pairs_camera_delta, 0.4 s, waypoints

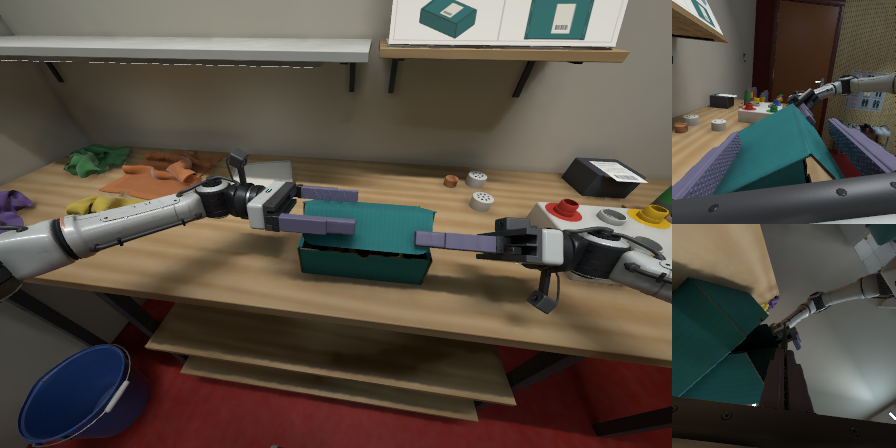R 140 25 382, -99 -8 9, -8 -11 -99, 2. L 26 -27 425, 99 8 -9, -12 46 -88, 126. Base. Head 8 42. Camera 1211, 0 -74 -67

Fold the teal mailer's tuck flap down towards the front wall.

R: position x=+0 y=+0 z=+0 rotation rx=+0.2 ry=+0.0 rz=+0.0 grip=+38 | L: position x=+0 y=+0 z=+0 | base forward=+0 left=+0 turn_left=+0.0
